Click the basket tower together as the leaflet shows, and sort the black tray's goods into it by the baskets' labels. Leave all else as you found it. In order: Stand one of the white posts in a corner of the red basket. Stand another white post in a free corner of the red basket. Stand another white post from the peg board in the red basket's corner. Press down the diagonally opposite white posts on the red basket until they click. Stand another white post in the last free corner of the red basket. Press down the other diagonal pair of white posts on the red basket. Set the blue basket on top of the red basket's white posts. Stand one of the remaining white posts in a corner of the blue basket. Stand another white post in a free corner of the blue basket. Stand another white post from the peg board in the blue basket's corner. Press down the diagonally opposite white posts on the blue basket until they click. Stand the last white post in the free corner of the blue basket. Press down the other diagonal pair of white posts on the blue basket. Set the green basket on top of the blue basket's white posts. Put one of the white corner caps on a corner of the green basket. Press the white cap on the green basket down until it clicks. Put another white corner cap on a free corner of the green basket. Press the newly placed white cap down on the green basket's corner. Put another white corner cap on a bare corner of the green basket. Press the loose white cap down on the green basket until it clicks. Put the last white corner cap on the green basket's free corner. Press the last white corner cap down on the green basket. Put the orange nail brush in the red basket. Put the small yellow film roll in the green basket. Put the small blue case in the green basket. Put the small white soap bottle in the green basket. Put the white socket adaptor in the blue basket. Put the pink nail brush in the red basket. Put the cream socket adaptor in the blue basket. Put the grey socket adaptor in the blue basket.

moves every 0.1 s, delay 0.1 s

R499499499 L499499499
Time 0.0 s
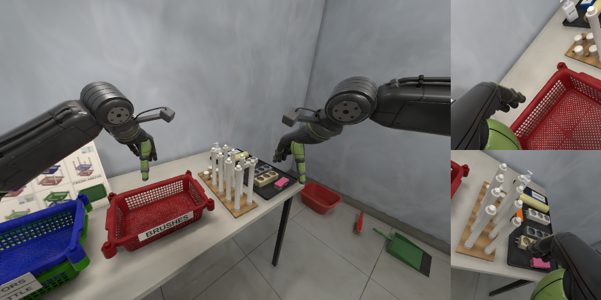C524 R541556347500600500476500597096t515488623i521606624m504606625r487607622l472604602e604512271 L438557353500600500523500403096t515512623i521394624m504394625r487393622l472396602e393544282 E486524

R499497499 L499498499
R500494498e500495500 L500494499e500495500
R500489498e501490500 L500488498e500489500
R499484499e500485500 L500484498e499485500
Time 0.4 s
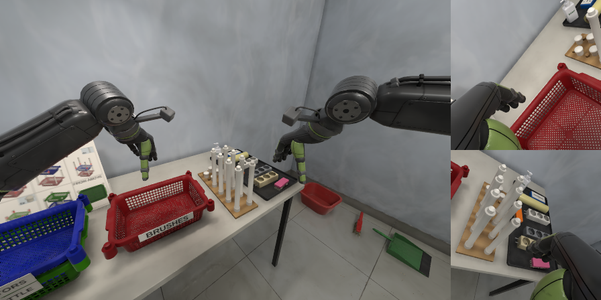C524 R541556346500600500476500597096t515488623i521606624m504606625r487607622l472604602e604513271 L438557353500600500523500403096t515512623i521394624m504394625r487393622l472396602e393544282 E486524

R499480499e500482500 L499481498e500482500
R499476499e499479499 L499476499e501479500
R500475498e499479499 L499475499e501478500
R500476498e500480499 L499477499e501479500
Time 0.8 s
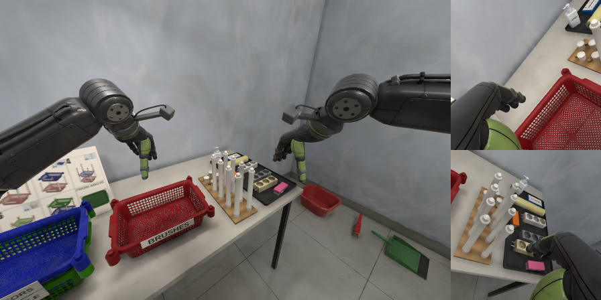C524 R541554347500600500476500597096t515488623i521606624m504606625r487607622l472604602e604513271 L438556353500600500523500403096t515512623i521394624m504394625r487393622l472396602e393544282 E486524

R499478499e500481500 L499478499e500480500
R499481499e500481501 L500480498e500482500
R499480499e500480500 L500480498e500481500
R500480499e500480500 L499481499e499481500
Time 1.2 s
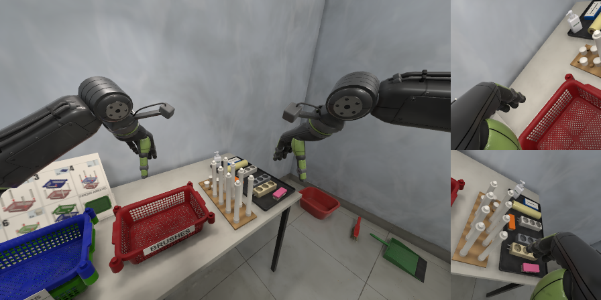C524 R541554346500600500476500597096t515488623i521606624m504606625r487607622l472604602e604513271 L438555353500600500523500403096t515512623i521394624m504394625r487393622l472396602e393544282 E486524

R500479499e500480500 L499480499e500480500
R499480498e500481501 L499480499e500481500
R499478498e500480501 L499478499e500480500
R499477499e500479500 L499477498e500479500
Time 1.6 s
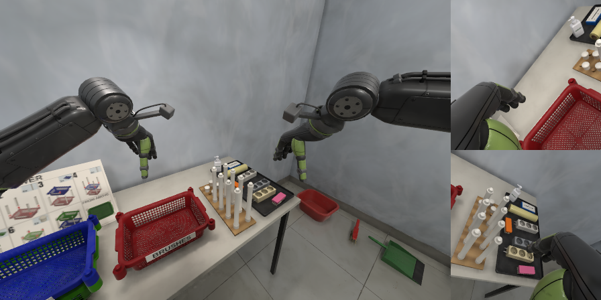C524 R541554346500600500476500597096t515488623i521606624m504606625r487607622l472604602e604513271 L438556353500600500523500403096t515512623i521394624m504394625r487393622l472396602e393544282 E486524

R499479499e500479500 L500479498e500480500
R499479498e500480500 L500480499e500481500
R500480498e500480500 L499480499e500481500
R500480499e500480501 L499480498e500481500
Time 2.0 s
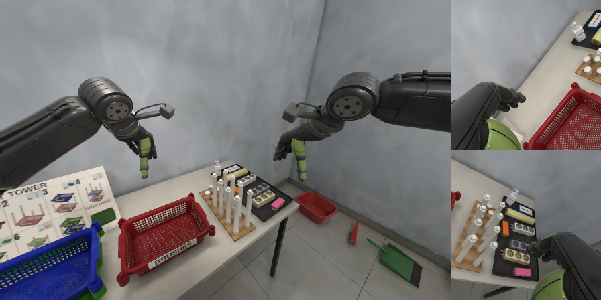C524 R541554346500600500476500597096t515488623i521606624m504606625r487607622l472604602e604513271 L438556353500600500523500403096t515512623i521394624m504394625r487393622l472396602e393544282 E486524

R499478499e500479501 L499478498e500480500
R499477499e499479501 L499477499e500479500
R499479498e500480500 L500479499e500480500
R499479498e500480500 L500480498e500480500
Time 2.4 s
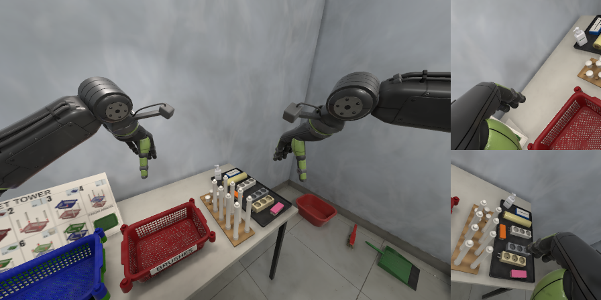C524 R541554346500600500477500597096t515488623i521606624m504606625r487607622l472604602e604513271 L438555353500600500523500403096t515512623i521394624m504394625r487393622l472396602e393544282 E486524

R500479499e500480501 L499479498e500480500
R500479499e500479501 L499479499e500480500
R499482498e500480501 L499483499e499482500
R499487498e500483501 L499488498e498486500
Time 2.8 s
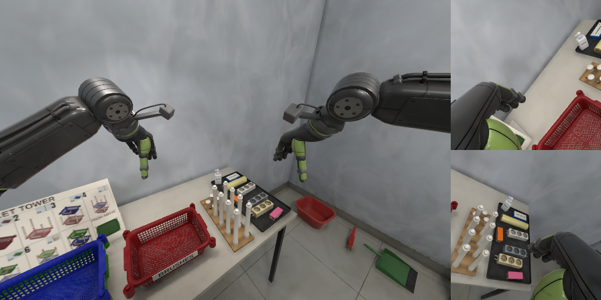C524 R541554346500600500476500597096t515488623i521606624m504606625r487607622l472604602e604513271 L438556353500600500523500403096t515512623i521394624m504394625r487393622l472396602e393544282 E486524

R499492498e500490501 L499492498e499492500
hold
hold
hold
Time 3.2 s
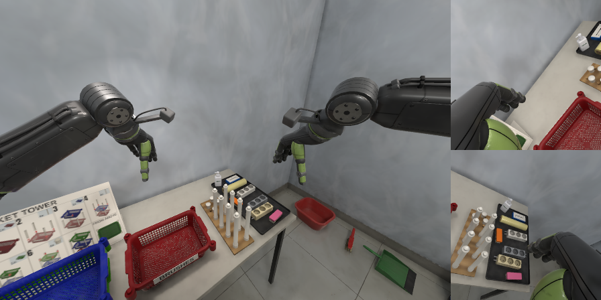C524 R541556346500600500476500597096t515488623i521606624m504606625r487607622l472604602e605512271 L438558353500600500523500403096t515512623i521394624m504394625r487393622l472396602e393544281 E486524

hold
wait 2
Rr500497501
Ri501500500m501500500r500476499l501488505
Ri502500500m502500500r501442481l505457504
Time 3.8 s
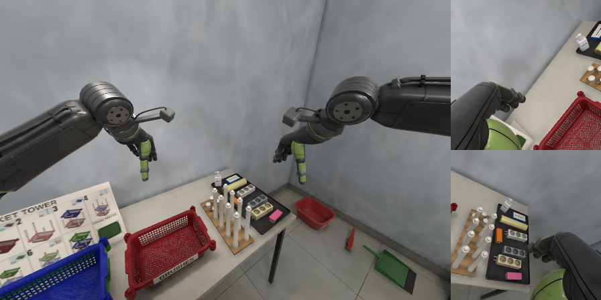C524 R541556346500600500476500597096t515488623i521606624m504606625r487605622l472604602e604512271 L438557353500600500523500403096t515512623i521394624m504394625r487393622l472396602e393544282 E486524

Ri502500500r502440455l507437480
Rr502462451l505450456
Rr502489467l503478458
hold
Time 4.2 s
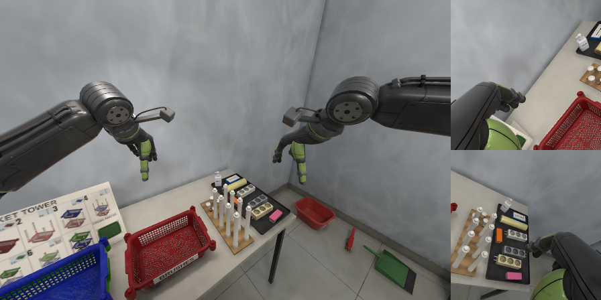C524 R541556346500600500476500597096t515488623i523606624m506606625r489540576l478538575e604512271 L438557353500600500523500403096t515512623i521394624m504394625r487393622l472396602e393544282 E486524

hold
Rr500500498l501500498
Rr500500498l500500498 Lr500504501
Rr500500498l500500498 Li501500500m501500500r500524499l501512505
Rr500500498l500500498 Li502500500m502500500r501558481l504543504
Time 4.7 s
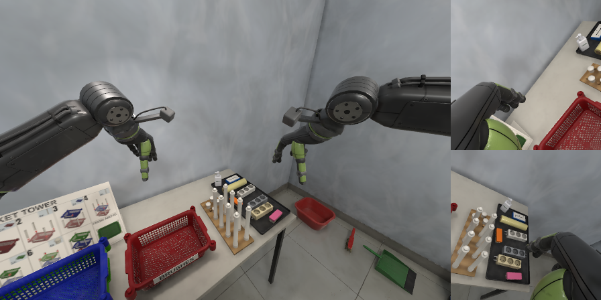C524 R541556346500600500476500597096t515488623i523606624m506606625r490540569l479538562e604512271 L438557353500600500523500403096t515512623i521394624m504394625r488394622l472396602e393544282 E486524

Li502500500r502560455l507563481
Lr503538450l506550456
Rr500501499l500501499 Lr501511464l503522459
Lr501500486l500502478
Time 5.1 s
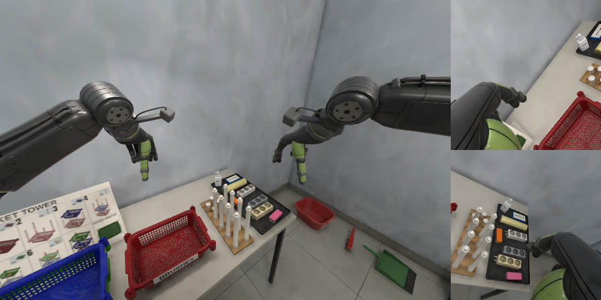C524 R541556346500600500476500597096t515488623i523606624m506606625r490539567l479538560e604512271 L438557353500600500523500403096t515512623i523394624m506394625r489460582l478460586e393544282 E486524

Lr500500495l500498493
L495501496500501500500t500492501i501511501m500508500l500499495
L481506488500505500500t500488501i501515501m500512500r500500499l501500496
L465511479500509500500t500487501i500513500m500512500
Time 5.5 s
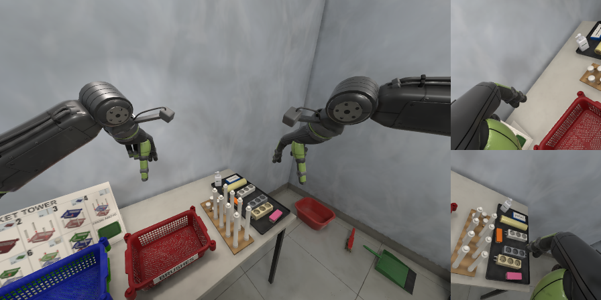C524 R541556346500600500476500597096t515488623i523606624m506606625r490540566l479539560e604512271 L438558353500600500522500403096t515511623i523397625m506396625r490460567l478461562e392544281 E486524

R498498498 L454515473500511499500t500488500i500504500m500512500
L449518469500512499500t500494500i500505500m500505500
L447519468500513500500t500495500m500505500
L448519469500514500500t500494500r500500499e469517448
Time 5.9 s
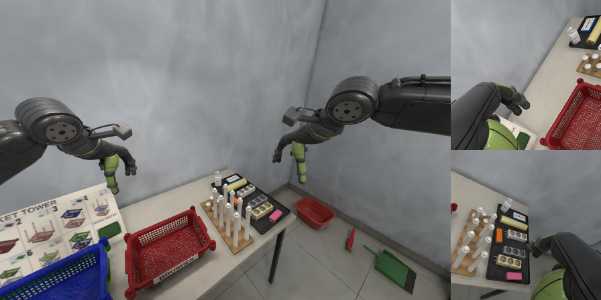C524 R541556346500600500476500597096t515488623i523606624m506606625r490540566l479539560e605512271 L419564342500600500507500400070t515495624i524410625m506411625r490460567l479461560e376553266 E486524

L448519469499514500500t500499500i500501500m500501500
L448519469499513500500m500501500
L448518470500513500500
L451517471500513500500
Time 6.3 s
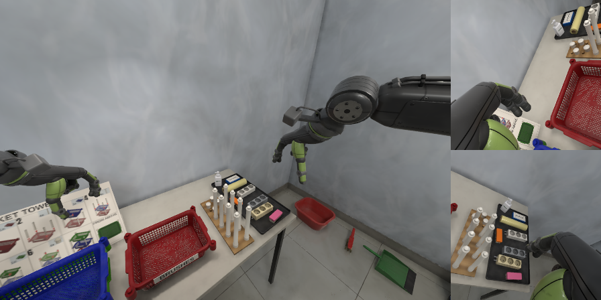C524 R541555346500600500476500597096t515488623i523606624m506606625r490540566l479539560e605512271 L396573329500600500486500401065t515492624i524413625m506412625r490460566l479461560e364560243 E486524

L457515474500511500500
L467511480500509500500
L483505490
hold
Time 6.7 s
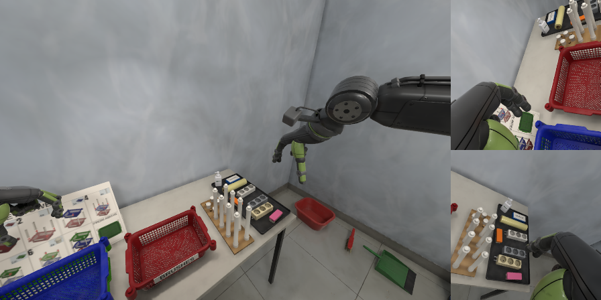C524 R541555346500600500476500597096t515488623i523606624m506606625r490540566l479539560e605512271 L377580319501600501470501405065t515493624i524413625m506413625r490460566l479461560e362563228 E486524

hold
hold
hold
L501499498
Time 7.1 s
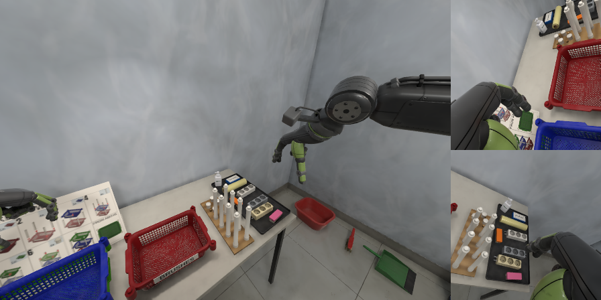C524 R541555346500600500476500597096t515488623i523606624m506606625r490540566l479539560e605512271 L375581319501600501469501405065t515493624i524414625m506413625r490460566l479461560e361563227 E486524

L501498497
hold
L502498499
hold
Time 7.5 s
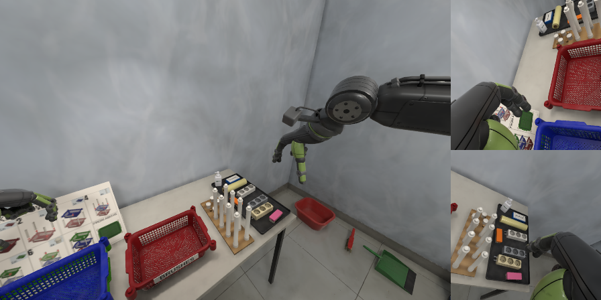C524 R541555346500600500476500597096t515488623i523606624m506606625r490540566l479539560e605512271 L376581318500600500469501405065t515493624i524414625m506413625r490460566l479461560e362563227 E486524

hold
hold
R503499499
R508498500501501500500
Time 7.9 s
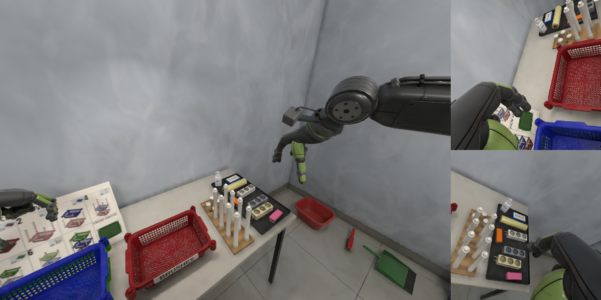C524 R541555346500600500476500597096t515488623i523606624m506606625r490540566l479539560e605512271 L376581318500600500469501405065t515493624i524414625m506413625r490460566l479461560e362563227 E486524

R517496502502502500500
R527494504502502501500e512511491
R536494505503503502500e516516488
R543497505503503501500e519522488
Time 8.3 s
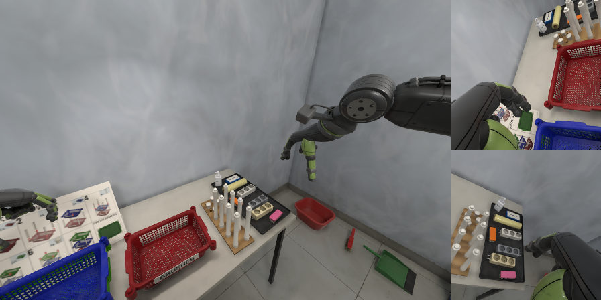C524 R550554348499600503479497598096t515488623i523606624m506606625r490540566l479539560e608515269 L376581318501600500469501405065t515493624i524414625m506413625r490460566l479461560e362563227 E486524

R547501504502503501500e521528489
R548505504501502502500e521533490
R547511504501500502500e520538492
R542518504500499502500e517542496 L500499499
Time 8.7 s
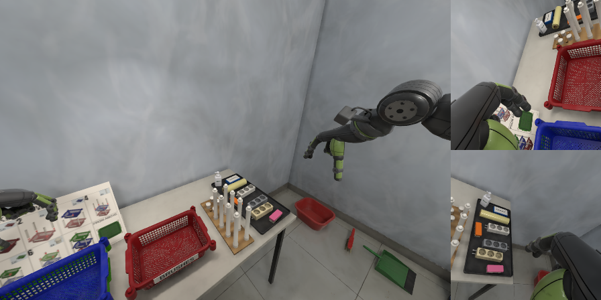C524 R570556350496600506483494598096t515488623i523606624m506606625r490540566l479539560e617528264 L376581318500600501469501405065t515493624i524414625m506413625r490460566l479461560e361563227 E486524

R534524505499497502500e513544502
R525529507498494502500e509545508
R514531509498491501500e504542514
R503531510498489500500e499541519
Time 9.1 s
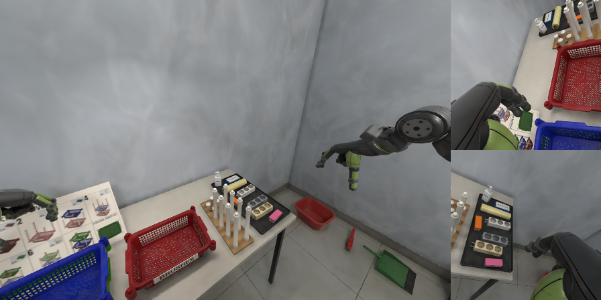C524 R583568353492600504476495597096t515488623i523606624m506606625r490540566l479539560e623548265 L376581318500600501469501405065t515493624i524414625m506413625r490460566l479461560e361563227 E486524

R493529512499488499500
R485526513499486498500e492532526
R479521513500485497500e490518523
R477515512501486497500e488514525
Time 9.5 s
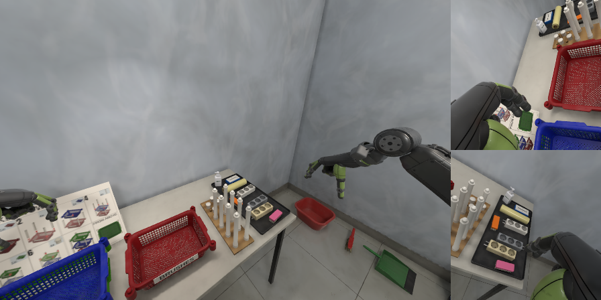C524 R580581359493600500457497590096t515488623i523606624m506606625r490540566l479539560e621566275 L376581318500600500469501405065t515493624i524414625m506413625r490460566l479461560e361563227 E486524

R476512510500487496500e487515524
R479506508501489496500e487511522
R483504507501491497500e489508517
R488502504501494498500e492504512
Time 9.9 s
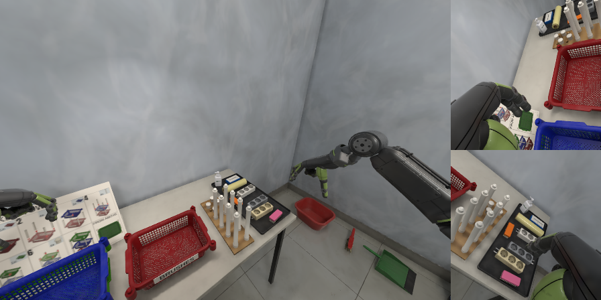C524 R570585364499600500441500581096t515488623i523606624m506606625r490540566l479539560e616571285 L376580318500600500469501405065t515493624i524414625m506413625r490460566l479461560e361563227 E486524

R493500502501497499500e496501506
hold
hold
hold
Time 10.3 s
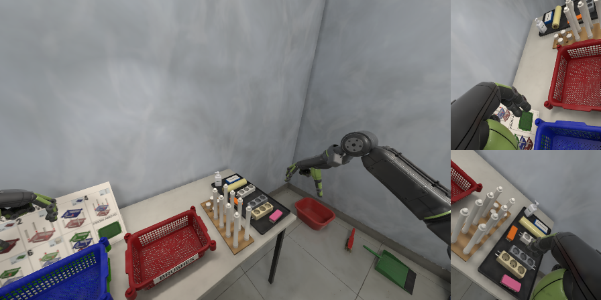C524 R568586365500600500438500578096t515488623i523606624m506606625r490540566l479539560e614572288 L376581318500600500469501405065t515493624i524414625m506413625r490460566l479461560e361563226 E486524

hold
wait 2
R500499498
R500498497
hold
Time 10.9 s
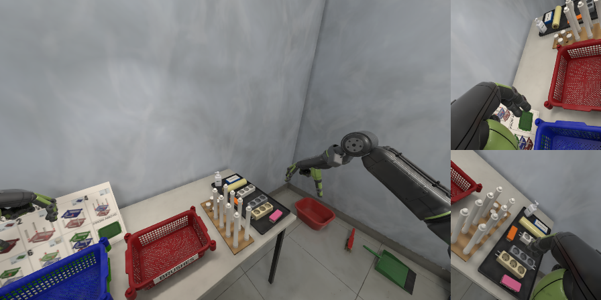C524 R568586365500600500438500578096t515488623i523606624m506606625r490540566l479539560e614572288 L376581318500600500469501405065t515493624i524414625m506413625r490460566l479461560e361563226 E486524

hold
hold
E502510
E506535
E511563
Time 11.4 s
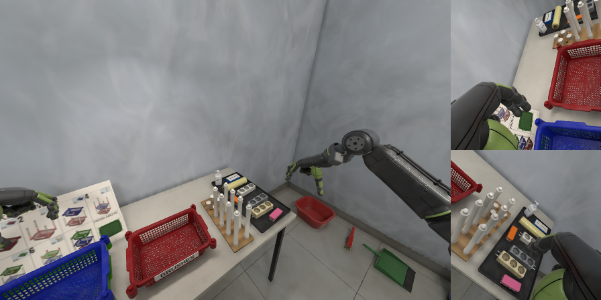C525 R568586365500600500438500579096t515488623i523606624m506606625r490540566l479539560e614572287 L376580319500600500468501405065t515493624i524414625m506413625r490460566l479461560e361562227 E486525

E514581
E513578
E509554
hold
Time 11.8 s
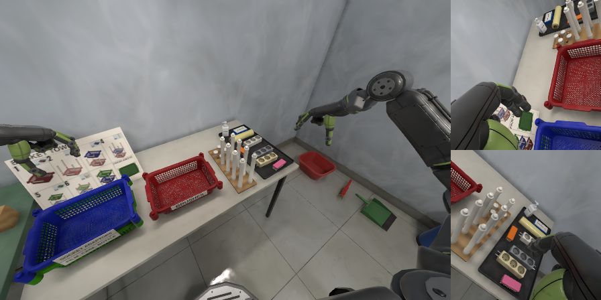C543 R575579363500600500442500581096t515488623i523606624m506606625r490540566l479539560e617566284 L381574327500600500464501407065t515493624i524414625m506413625r490460566l479461560e361556236 E489543

hold
hold
hold
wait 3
B504505499
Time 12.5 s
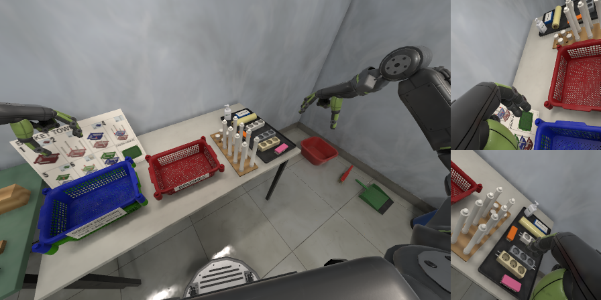C547 R576578363500600500443500582096t515488623i523606624m506606625r490540566l479539560e618564283 L382573328500600500463501407065t515493624i524414625m506413625r490460566l479461560e362555238 E490547

B511514498
B519525497
B527535496
B533543494
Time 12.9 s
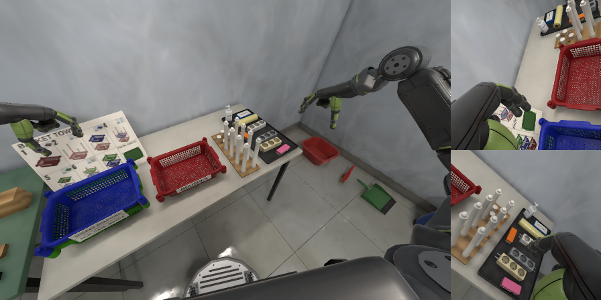C547 R575578363499600500443499582096t515488623i523606624m506606625r490540566l479539560e615565285 L381572329500600501463501407065t515493624i524414625m506413625r490460566l479461560e359555239 E490547

B536547494
B537548494
B536547494
B533543494
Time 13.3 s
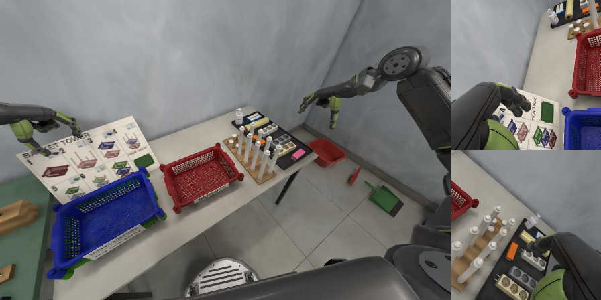C547 R576578363500600500443500582096t515488623i523606624m506606625r490540566l479539560e618565283 L382573329501600500463500407065t515493624i524414625m506413625r490460566l479461560e362555238 E490547

B529537495
B522529496
B515520497
B507509498
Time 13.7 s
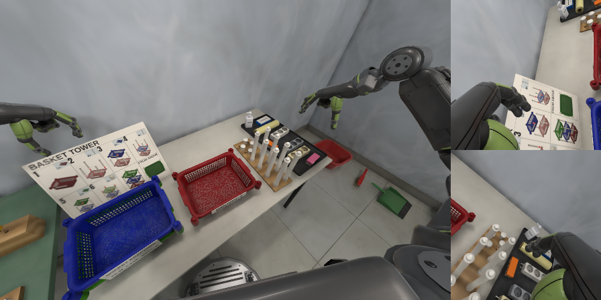C547 R577578362501600500443500582096t515488623i523606624m506606625r490540566l479539560e619564282 L382573328501600500463501407065t515493624i524414625m506413625r490460566l479461560e363555237 E490547

hold
hold
hold
hold
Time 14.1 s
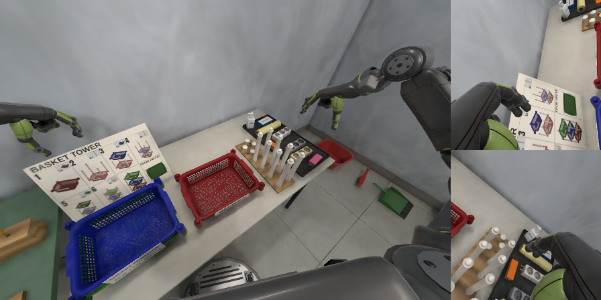C547 R577578362500600500443500582096t515488623i523606624m506606625r490540566l479539560e618564282 L382572328500600501463501407065t515493624i524414625m506413625r490460566l479461560e362555238 E490547

hold
hold
hold
hold
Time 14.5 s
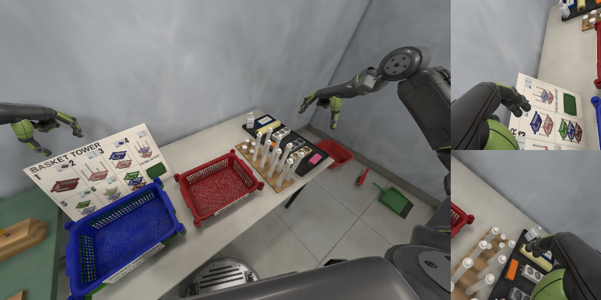C547 R576578363500600500443500582096t515488623i523606624m506606625r490540566l479539560e618565283 L382573329501600500463500407065t515493624i524414625m506413625r490460566l479461560e362555238 E490547

hold
R488508508500496500500t500503501i500496501m500496500
R472517519500492500500t500512501i500485501m500488500
R462524526500489500500m500488500
